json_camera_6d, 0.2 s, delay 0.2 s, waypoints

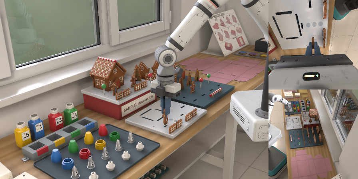R 124 84 1291, 4 93 37, 78 21 -60, 7. Base. Camera 639, -4 -93 -36
{"arm": {"position": [0.124, 0.084, 1.291], "rotation": [0.628, -0.310, 0.713, 0.777, 0.206, -0.595], "gripper": 0.007}, "base": [0.000, 0.000, 0.000]}

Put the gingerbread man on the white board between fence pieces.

{"arm": {"position": [0.125, 0.093, 1.293], "rotation": [0.628, -0.310, 0.713, 0.777, 0.205, -0.595], "gripper": 0.007}, "base": [0.000, 0.000, 0.000]}
